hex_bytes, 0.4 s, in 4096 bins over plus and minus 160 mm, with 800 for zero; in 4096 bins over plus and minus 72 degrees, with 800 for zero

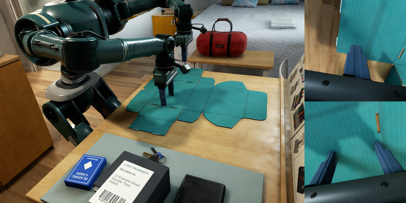R 23 435 757, 1 100 0, -42 0 -91, 68. L 121 387 1029, -1 100 0, -43 -1 -90, 0. Base. Camera 450, -4 51 86, 100 8 0

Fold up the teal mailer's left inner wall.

80080080080080080061B90558A9FD804806801FFF800800800
